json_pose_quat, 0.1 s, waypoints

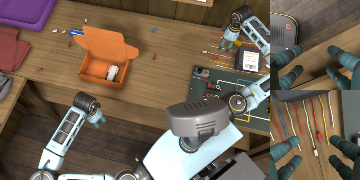R 345 -553 126, 0 2 -100, -47 88 2, 45, tips 18 -31 131, 19 31 131, -19 31 131, -19 -31 131. L 396 205 127, -1 0 -100, 98 18 -1, 38, tips 19 27 131, 19 -27 131, -19 -28 131, -19 27 131. Base. Camera 8 210 1181, 35 -20 -91, -58 -82 -4
{"right": {"position": [0.345, -0.553, 0.126], "rotation": [0.000, -0.241, 0.971, 0.008], "gripper": 0.045, "thumb": [0.018, -0.031, 0.131], "index": [0.019, 0.031, 0.131], "middle": [-0.019, 0.031, 0.131], "ring": [-0.019, -0.031, 0.131]}, "left": {"position": [0.396, 0.205, 0.127], "rotation": [0.003, -0.641, -0.767, 0.002], "gripper": 0.038, "thumb": [0.019, 0.027, 0.131], "index": [0.019, -0.027, 0.131], "middle": [-0.019, -0.028, 0.131], "ring": [-0.019, 0.027, 0.131]}, "base": [0.000, 0.000, 0.000]}

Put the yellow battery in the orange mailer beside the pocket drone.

{"right": {"position": [0.348, -0.661, 0.095], "rotation": [0.000, -0.209, 0.978, 0.000], "gripper": 0.046}, "left": {"position": [0.396, 0.205, 0.128], "index": [0.019, -0.028, 0.132], "middle": [-0.019, -0.027, 0.131]}}
